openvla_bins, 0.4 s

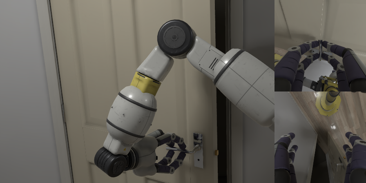R 662 40 1739, 7 95 31, -61 29 -74, 202, tips 29 -117 235, 29 116 235, -29 116 235, -29 -116 235. L 150 231 1786, 72 -3 69, 3 -100 -7, 9, tips 29 18 234, 29 -16 234, -29 -15 234, -29 18 234. Camera 1810, -7 -95 -31

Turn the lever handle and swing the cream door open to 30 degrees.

128 128 128 128 128 128 255 128 128 128 128 128 128 128 128 128 128 128 128 114 132 111 134 135 138 0 128 128 128 128 128 128 128 128 128 128 128 128
